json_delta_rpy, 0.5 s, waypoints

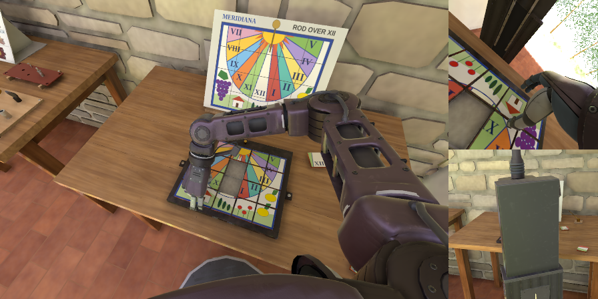R 347 0 887, 6 -4 -100, -87 49 -7, 64, tips 12 1 104, 20 77 105, 5 77 105, -9 34 55, -18 34 49. Base. Camera 121 -15 1431, 55 -11 -83, -19 -98 0

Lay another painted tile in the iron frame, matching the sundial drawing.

{"arm": {"position": {"x": -11.5, "y": -17.4, "z": 9.2}, "rotation": {"roll": 0.4, "pitch": 0.8, "yaw": -0.8}, "grip": 0.93, "thumb": {"thumb_x": 0.0, "thumb_y": -5.0, "thumb_z": 0.0}, "index": {"index_x": 0.0, "index_y": 6.0, "index_z": 0.0}, "middle": {"middle_x": 0.0, "middle_y": 6.0, "middle_z": 0.0}, "ring": {"ring_x": -0.1, "ring_y": 0.0, "ring_z": -0.4}, "little": {"little_x": 0.1, "little_y": -1.0, "little_z": 1.0}}, "base": {"forward": 0.1, "left": 0.0, "turn_left": 0.0}}
